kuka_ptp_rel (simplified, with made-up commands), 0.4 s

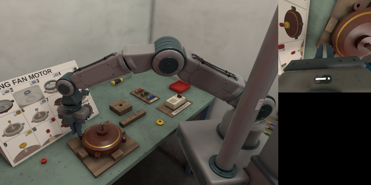R joints -88 58 -15 61 15 62 96, 169 659 62, -1 1 -100, -39 -92 0, 12. Torso joints 514. Camera -415 516 590, 85 -16 -51, -16 -99 5

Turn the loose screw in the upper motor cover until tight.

PTP_REL {A1 0.09, A2 0.80, A3 0.01, A4 -1.76, A5 -0.03, A6 0.94, A7 0.31}
GRIP(11.9)
